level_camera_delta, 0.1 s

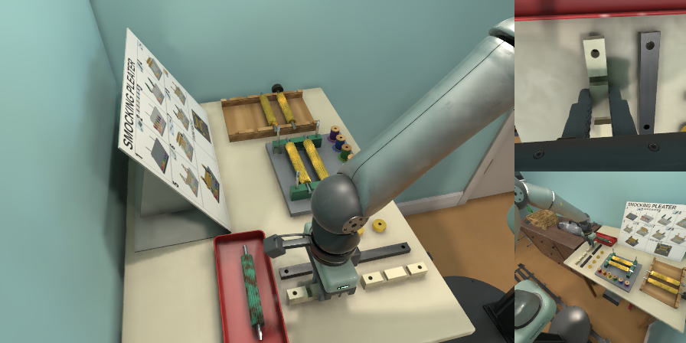R 104 584 300, 0 100 0, -22 0 98, 17. Camera 612, -1 71 71, 100 1 0

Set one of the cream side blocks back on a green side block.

R500469512500500500483
